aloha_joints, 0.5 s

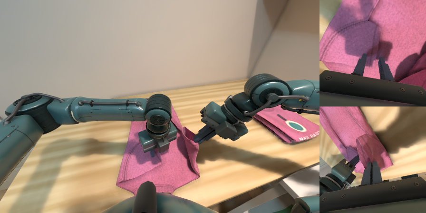R joints 117 70 -111 137 -72 59 -99, 325 -152 892, 8 48 -88, -30 -83 -48, 3. L joints 84 12 -88 111 81 -95 120, 341 -21 814, 7 2 -100, 36 -93 1, 32. Torso joints 263. Base. Camera 115 -8 1203, 78 -7 -63, -9 -100 0
[1.461, 0.209, -1.527, 1.946, 1.416, -1.660, 2.091, 0.29, 2.050, 1.223, -1.942, 2.389, -1.249, 1.031, -1.728, 0.02, 0.263, 0.000, 0.000, 0.000]

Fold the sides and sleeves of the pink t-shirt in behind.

[1.443, 0.206, -1.545, 1.940, 1.391, -1.646, 2.099, 0.29, 2.050, 1.223, -1.942, 2.389, -1.249, 1.030, -1.728, 0.05, 0.263, 0.000, 0.000, 0.000]
